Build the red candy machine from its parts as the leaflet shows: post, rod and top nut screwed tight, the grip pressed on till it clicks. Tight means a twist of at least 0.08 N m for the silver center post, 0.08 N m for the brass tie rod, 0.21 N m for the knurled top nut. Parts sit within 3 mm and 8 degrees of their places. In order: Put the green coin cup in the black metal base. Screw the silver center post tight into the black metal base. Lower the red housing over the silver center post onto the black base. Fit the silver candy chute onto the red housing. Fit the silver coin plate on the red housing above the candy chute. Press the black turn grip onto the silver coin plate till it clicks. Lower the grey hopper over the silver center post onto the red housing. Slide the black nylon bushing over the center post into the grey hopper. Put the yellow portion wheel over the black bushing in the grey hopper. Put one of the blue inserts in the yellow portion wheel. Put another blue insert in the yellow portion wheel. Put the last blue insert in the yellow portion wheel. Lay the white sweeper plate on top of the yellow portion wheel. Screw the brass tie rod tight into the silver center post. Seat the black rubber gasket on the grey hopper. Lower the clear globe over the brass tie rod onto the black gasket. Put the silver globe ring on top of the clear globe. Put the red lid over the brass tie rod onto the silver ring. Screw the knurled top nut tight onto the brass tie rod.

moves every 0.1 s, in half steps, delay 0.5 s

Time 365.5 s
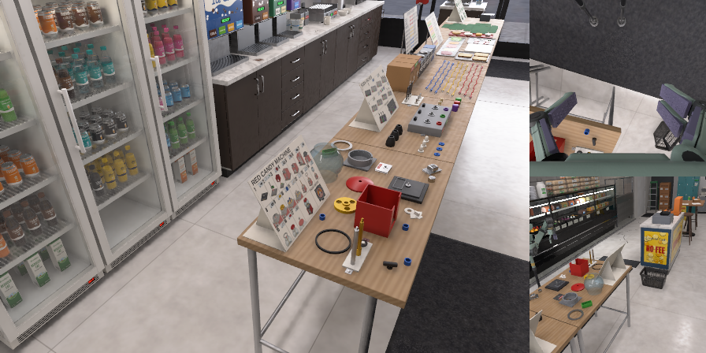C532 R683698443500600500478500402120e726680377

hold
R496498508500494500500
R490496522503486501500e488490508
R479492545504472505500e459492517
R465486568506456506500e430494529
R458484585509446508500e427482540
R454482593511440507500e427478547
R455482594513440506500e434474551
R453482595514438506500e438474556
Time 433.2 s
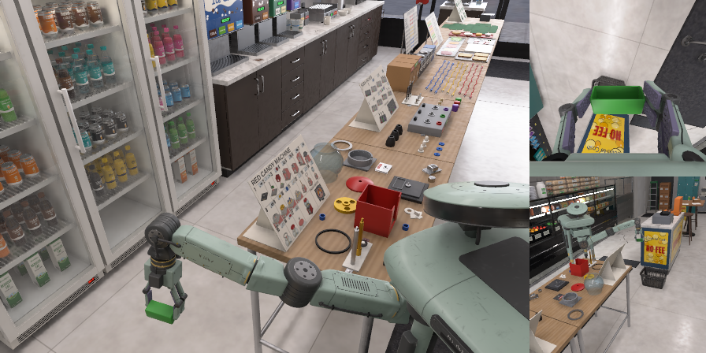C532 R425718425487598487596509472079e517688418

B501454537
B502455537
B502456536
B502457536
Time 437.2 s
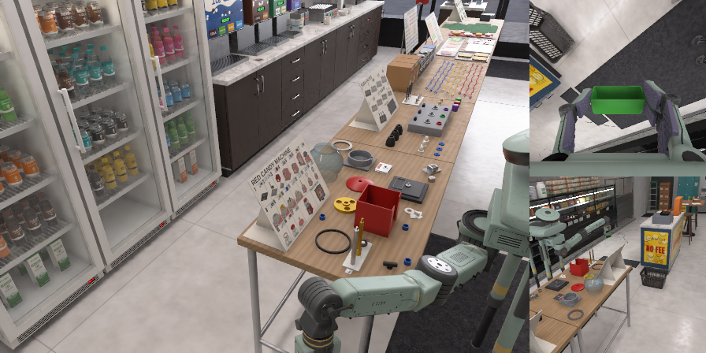C532 R519718369498598482593509536079e596688419

B466463500
B464461500
B462459500
B462459500
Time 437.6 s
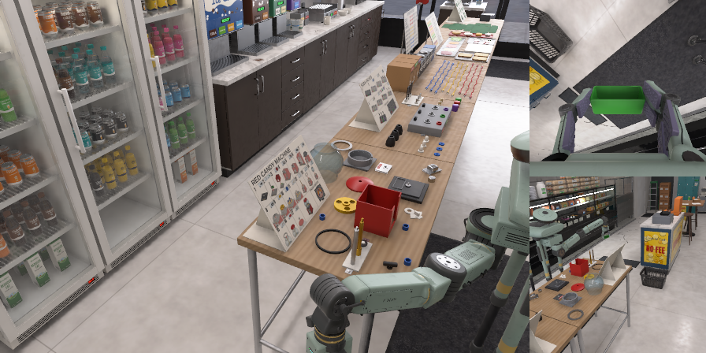C532 R529718372498598482593509536079e606688422

B463460500
B466463500
B470468500
B474472500
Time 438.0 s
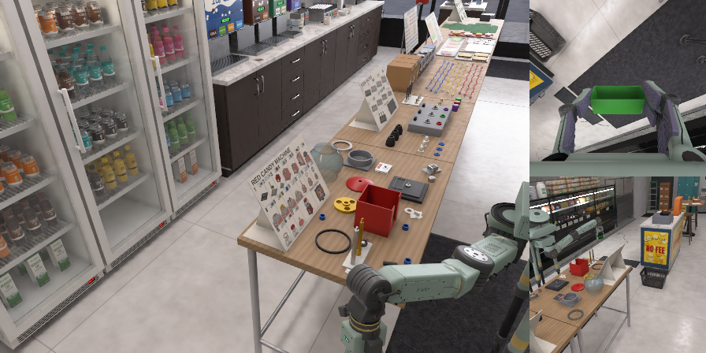C532 R550717379498598482593509536079e627688429

B480478500
B486484500
B493492500
hold
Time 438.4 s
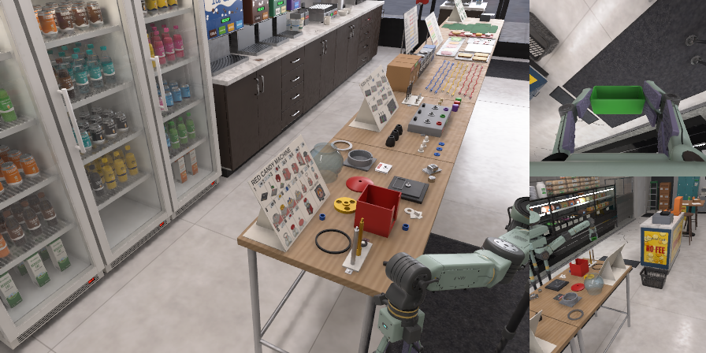C532 R571717385498598482593509536079e648688435

hold
hold
hold
R501498502
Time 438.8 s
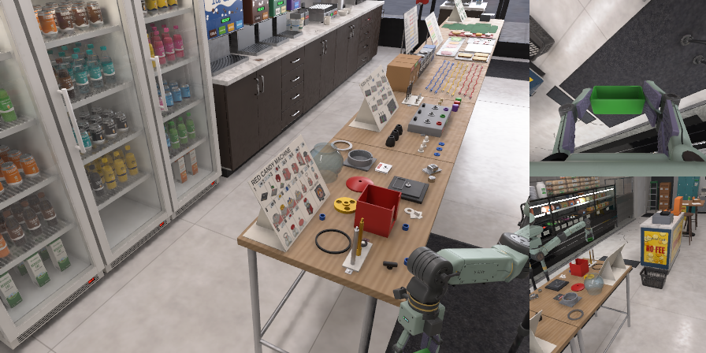C532 R580717388497598482593509536079e657688438

R505498515
R510496532
R519492559
R527488584
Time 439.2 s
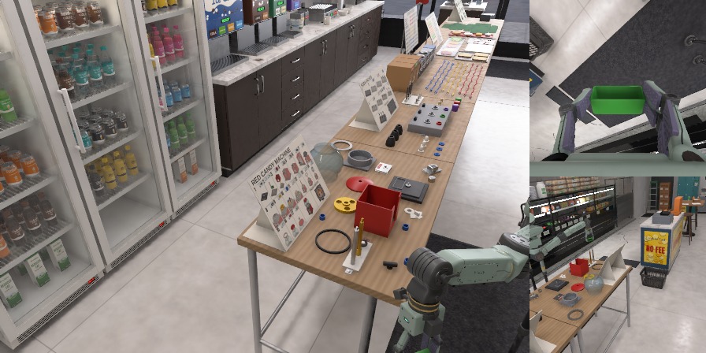C532 R580718388498598482593509536079e657688438

R533486601
R534486605
R533486607
R533486609
